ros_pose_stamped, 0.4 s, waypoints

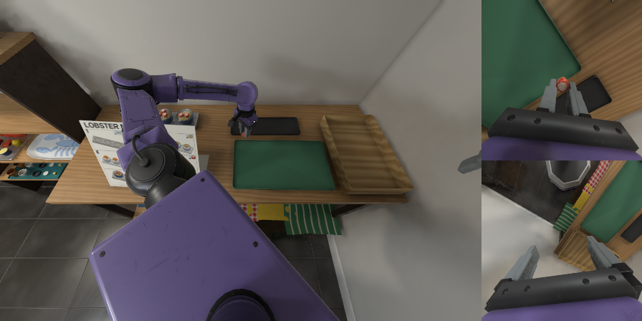R 468 -160 1277, 0 0 -100, 0 100 0, 94. L 430 401 931, 0 0 -100, -1 100 0, 23. Base. Head 49 60. Camera 94 50 1514, 33 37 -87, 75 -66 0
right_pose: {position: {x: 0.4676, y: -0.1605, z: 1.2774}, orientation: {x: -0.001, y: 1.000, z: 0.001, w: 0.000}}
right_gripper: {position: 0.0940}
left_pose: {position: {x: 0.4298, y: 0.4010, z: 0.9312}, orientation: {x: -0.007, y: 1.000, z: -0.002, w: 0.000}}
left_gripper: {position: 0.0230}
base: {forward: 0.0000, left: 0.0000, turn_left: 0.000}
head: {pan: 0.849, tilt: 1.050}

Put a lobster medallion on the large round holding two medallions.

left_pose: {position: {x: 0.3777, y: 0.5512, z: 0.9302}, orientation: {x: -0.137, y: 0.991, z: 0.002, w: -0.001}}
left_gripper: {position: 0.0183}
base: {forward: 0.0003, left: 0.0000, turn_left: 0.000}
head: {pan: 0.846, tilt: 1.049}
